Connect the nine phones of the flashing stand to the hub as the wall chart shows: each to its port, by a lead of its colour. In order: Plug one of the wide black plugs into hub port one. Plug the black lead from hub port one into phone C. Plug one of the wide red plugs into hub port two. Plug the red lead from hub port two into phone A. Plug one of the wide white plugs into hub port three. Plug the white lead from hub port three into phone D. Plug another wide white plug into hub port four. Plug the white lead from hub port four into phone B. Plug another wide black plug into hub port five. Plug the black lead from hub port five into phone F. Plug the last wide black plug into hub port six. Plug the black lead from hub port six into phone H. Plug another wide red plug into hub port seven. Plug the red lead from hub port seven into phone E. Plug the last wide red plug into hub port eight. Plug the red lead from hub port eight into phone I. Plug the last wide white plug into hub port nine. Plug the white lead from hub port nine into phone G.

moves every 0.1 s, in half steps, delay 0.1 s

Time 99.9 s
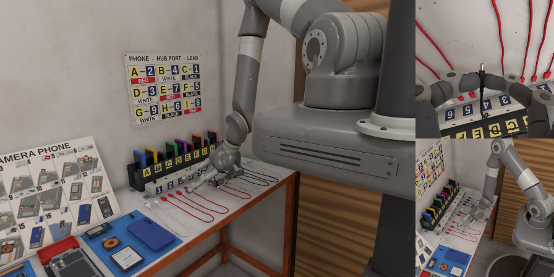C515 R501605472465590526415480452002t500483657i530625657m500508659r470625656e541446458

R520500470528490515500
R520500470529490513500
R520500470529490513500
R520500470529490513500
R521500473531492511500
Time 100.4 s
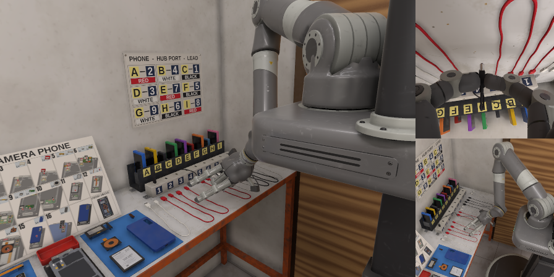C515 R506604464451575545422485439002t500483657i530625657m500508659r470625656e550460465

R521500473531494511500
R524504468529494510500
R529508464525494508500
R536512459519496507500
R541520455513498505500
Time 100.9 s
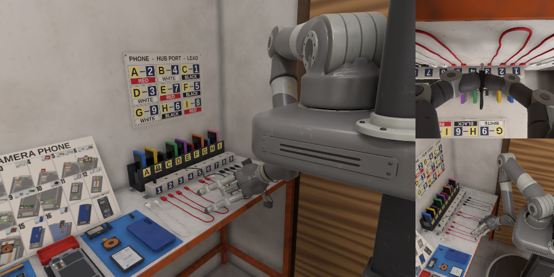C515 R513604455441556558427495431002t500483657i530625657m500508659r470625656e564484471

R544528454
R542538457501500498500
R533550468498500496500
R522560478494500494500
R511566490491500492500
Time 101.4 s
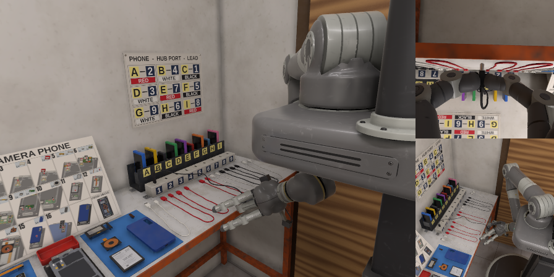C515 R524613444440553560428498431002t500483657i530625657m500508659r470625656e575504469

R501570498491500492500
R496566502492500493500
R499560502494500494500
R500548500496500495500
R500536500
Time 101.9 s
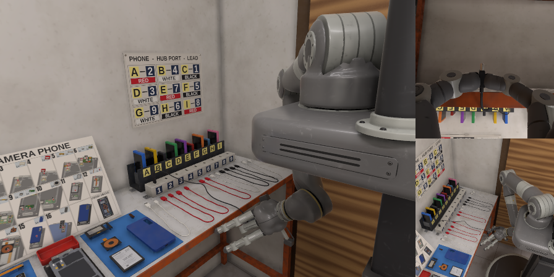C515 R525631443444560557428498431002t500483657i530625657m500508659r470625656e570515468

R499524502
R500514500
R500506500
hold
hold
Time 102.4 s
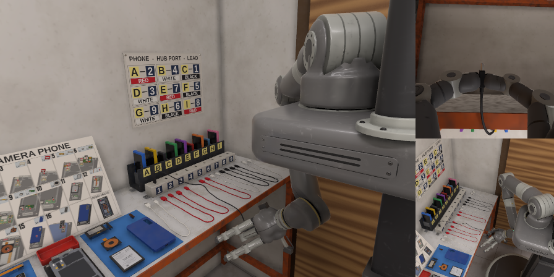C515 R525638443444561556428498431002t500483657i530625657m500508659r470625656e568519467

Rt500507496i500501499m500488492r500499501
Rt500503499m500495498r500500501
Rt500499500i500499500m500501500
Rt500498500i500499501m500502500
Rt500496500m500503500
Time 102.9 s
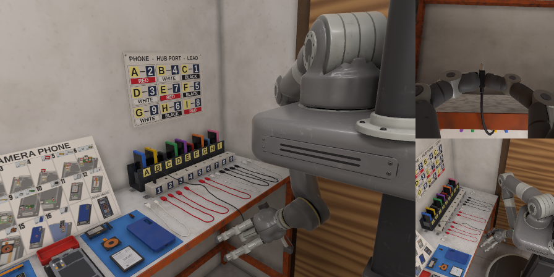C515 R525638443444561556428498431004t500482657i530624657m500509660r470625656e568519467

Rt500495500m500503499
Rt500487501m500516500
Rm500516500
Rt500494501
hold
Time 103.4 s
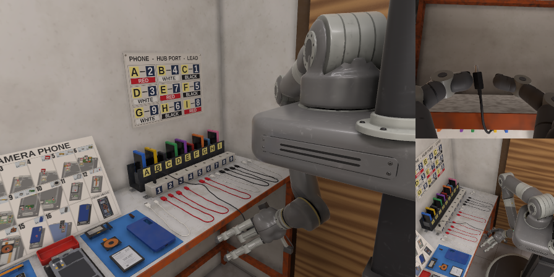C515 R525638443444561556428498431030t500470658i530624657m500524660r470625657e568519467

Rt500501500
hold
hold
hold
hold
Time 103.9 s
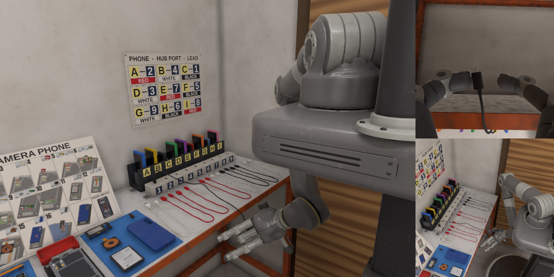C515 R525638443444561556428498431033t500471658i530624657m500527660r470625657e568519467

hold
hold
hold
hold
hold
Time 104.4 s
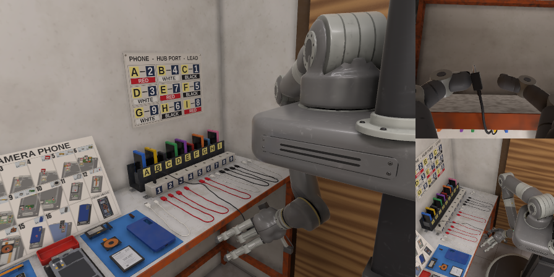C515 R525638443444561556428498431033t500471658i530624657m500527660r470625657e568519467

R500502500
hold
hold
hold
hold
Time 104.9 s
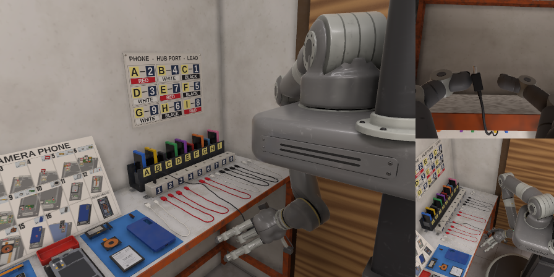C515 R525638443444561556428498431033t500471658i530624657m500527660r470625657e568519467

hold
R505500496t500503500m500498500
R511500490t500502499m500497499r500499500
R515496486498496499500t500506498i500495504m500492497r500497503e510498499
R518490485498492496500t500501499i500501500m500498499r500500499
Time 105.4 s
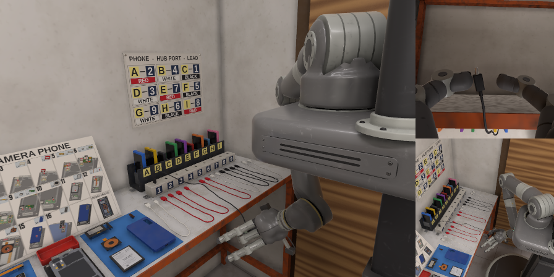C515 R526638442444562556428498430029t500472658i530624657m500525660r470623659e569520467

R517484491496484491500t500504499i500496503m500494498r500500499
R513478494495478490500t500499500i500502498m500500501r500503497
R511474497495474490500t500499501i500502498m500502502
R512472500495472490500
R512472500495472490500
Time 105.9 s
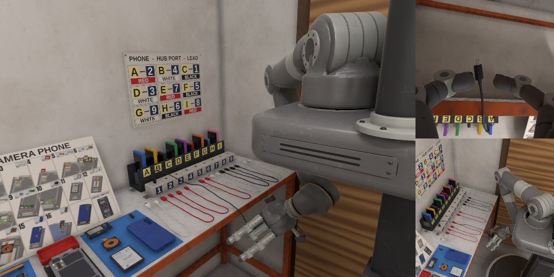C515 R530632439440568542443500418024t500474657i530623658m500522659r470624657e560509470

R510474499495474490500
R507480500495478492500
R505488499496486495500
R503494499499494497500
R500498500500498500500
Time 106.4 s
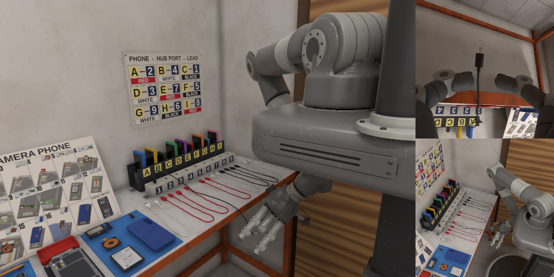C515 R533627439439574527460500408026t500474658i530624657m500524660r470624657e545496470

hold
hold
R500500500
hold
hold
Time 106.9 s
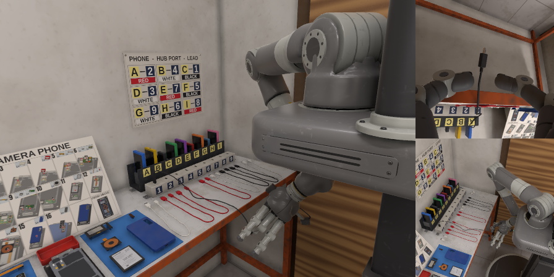C515 R533627439438574527460500408026t500474658i530624657m500524660r470624657e545496470

hold
hold
hold
hold
hold
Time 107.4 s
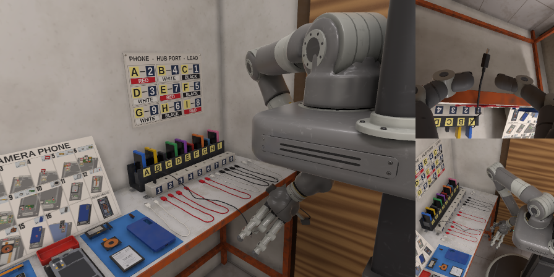C515 R533627439438574527460500408026t500474658i530624657m500524660r470624657e545496470

hold
hold
hold
R500498500496500495500
R497498501493502489500
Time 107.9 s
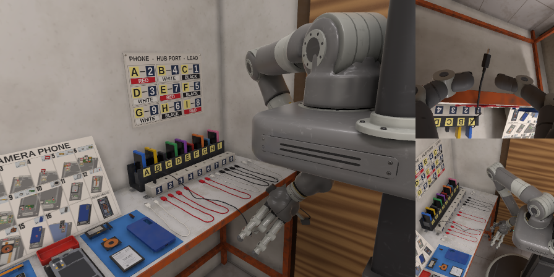C515 R533627439439574526460500408026t500474658i530624657m500524660r470624657e545496470

R493496503488506481500
R492496502484508476500
R492494502483508474500
R490496501481508473500
R488498504481508473500
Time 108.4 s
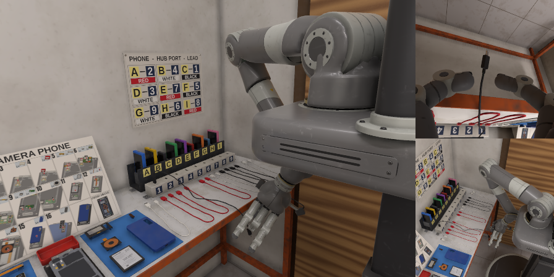C515 R531626439456588518455496411026t500474658i530624657m500524660r470624657e528483465

R487502506481508470500
R484508507481508470500
R480510509481508473500
R480512509481508473500
R482512510483508474500
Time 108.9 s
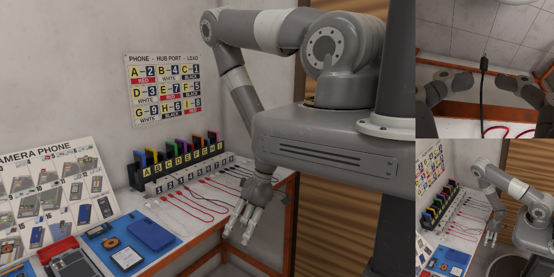C515 R528628440481598504446493416026t500474658i530624657m500524660r470624657e509469453

R485508510487506478500
R490506505491504483500
hold
hold
hold
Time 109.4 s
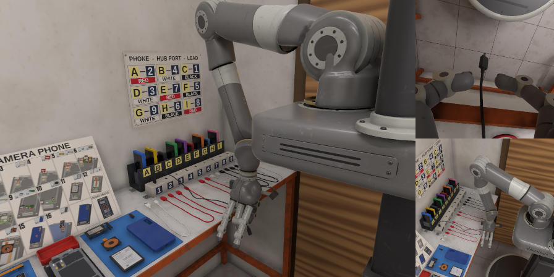C515 R525630442495600497442495419026t500474658i530624657m500524660r470624657e506465450

R502502501498496503500
R504504500497490510500
R509506501496484519500
R512506500496480523500
R512508500496478526500
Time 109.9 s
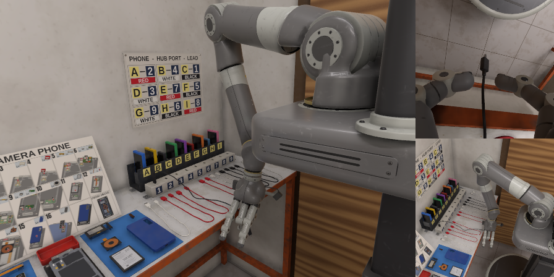C515 R526631442486599493451487414026t500474658i530624657m500524660r470624657e512466454

R512510500498478527500
R512510500498478527500
R510510499498480527500
R504508498498484522500
R497504493499488518500
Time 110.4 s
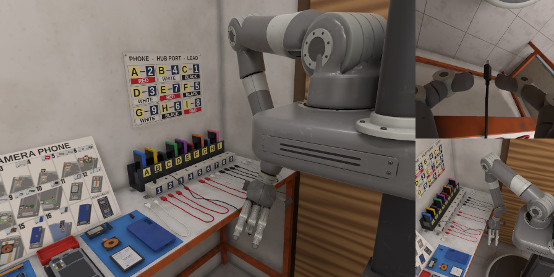C515 R529633441465593486474476406026t500474658i530624657m500524660r470624657e530473465

R490502497501494510500
R490502497
R495500497499500502500
hold
hold
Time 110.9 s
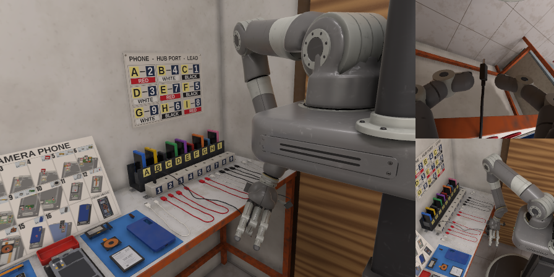C515 R527634440459590484479474406026t500474658i530624657m500524660r470624657e534476466

Rt500505500m500496500
Rm500495500
Rt500505500m500495500
Rt500504500m500495500
R500500500m500495500
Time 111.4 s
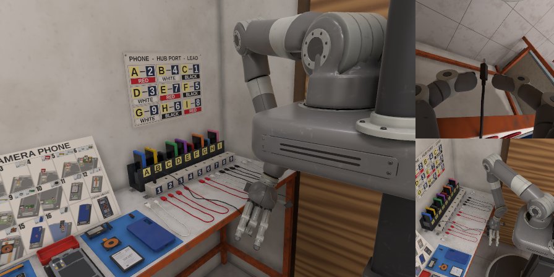C515 R527634440459590484480474406017t500478658i530624657m500519660r470624657e534476466

Rt500503500m500495500
Rt500503500m500495500
Rt500504500m500495500
Rt500504500m500495500
Rt500504500m500495500
